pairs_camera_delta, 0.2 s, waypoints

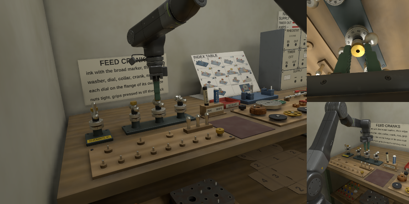R 16 -23 757, 8 97 23, -3 -23 97, 24. Camera 1129, -8 -97 -22

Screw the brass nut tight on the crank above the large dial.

position x=+1 y=+1 z=+1 rotation rx=+2.3 ry=+27.2 rz=+6.2 grip=-10
